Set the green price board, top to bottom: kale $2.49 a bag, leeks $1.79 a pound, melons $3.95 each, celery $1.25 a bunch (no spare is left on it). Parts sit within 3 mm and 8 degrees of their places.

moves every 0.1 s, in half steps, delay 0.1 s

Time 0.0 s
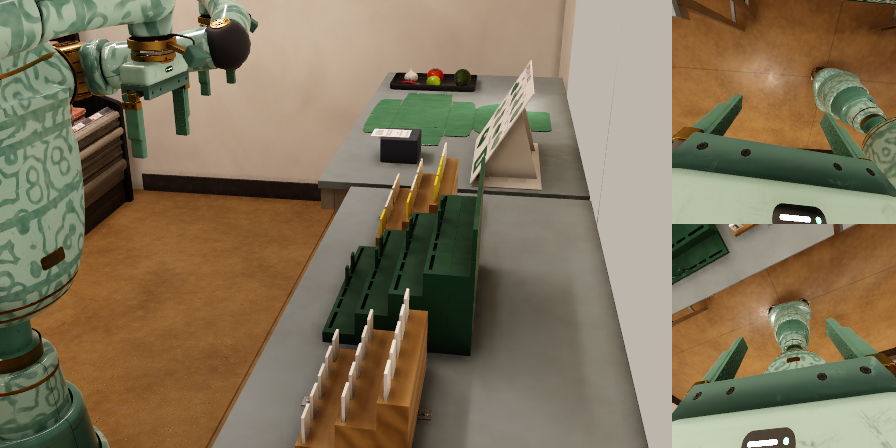C524 R433594540500600500464500407110e384544487 L432611699500600501465501406110e447573629

hold
B501501500
B503502501
R500500500 L500500500 B505504502
B508506503
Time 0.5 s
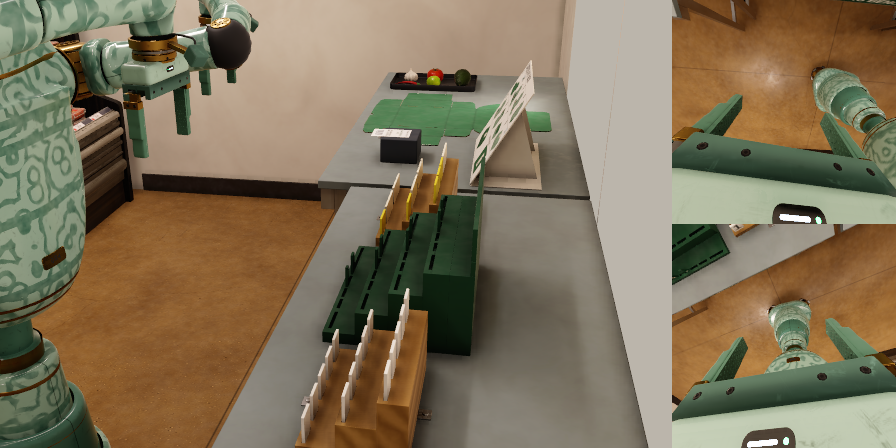C524 R434594540500600500465500407110e385544487 L432610699501600501465501406110e447573629

B511508503
B513510504
B515512505
B518513506
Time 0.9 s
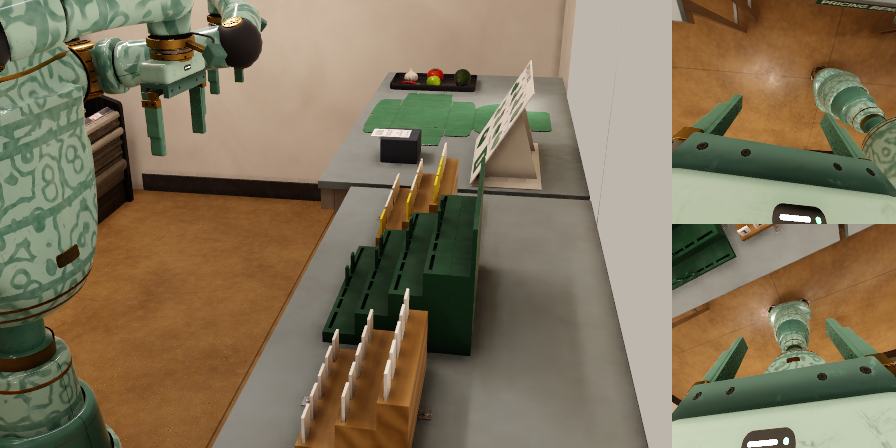C524 R441594543500600500466500406110e391544489 L437611702500600501466501406110e452573632

B520515506
B521517507
B523518508
R499498503 B525519508
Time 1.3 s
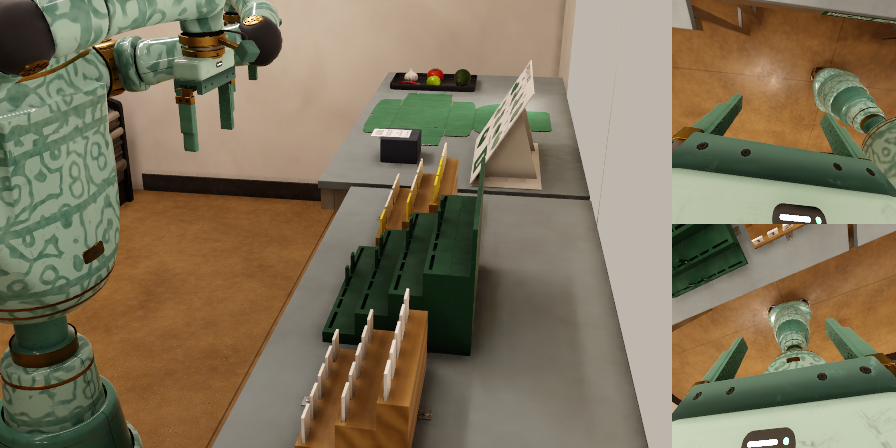C524 R452594548500600500467500405110e403544493 L445611707500600501468501405110e461573637

B526520508
B527521509
B529522509
B529522509
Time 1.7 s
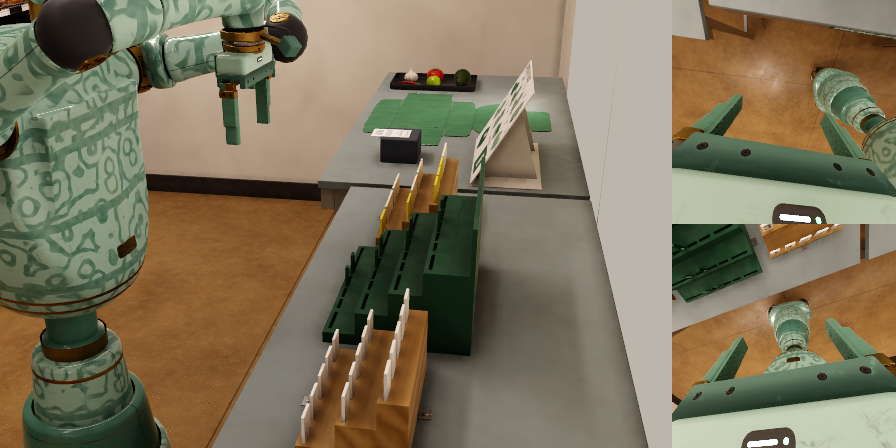C524 R467594556500600500470500405110e419544499 L456611714500600501471501404110e473573645

B529522509
B529523510
B529523510
B529522509
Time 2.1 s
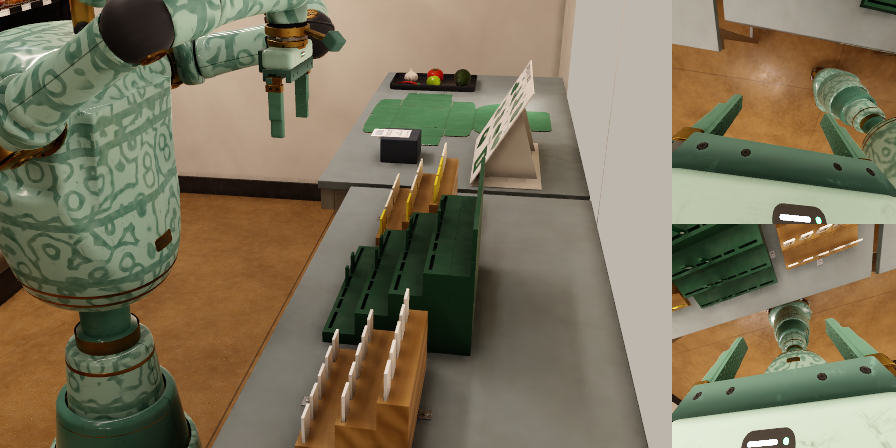C524 R483594564500600500473500404110e436544506 L467610722500600501473501404110e487573653

B528521509
B527521509
B526520508
B525519508
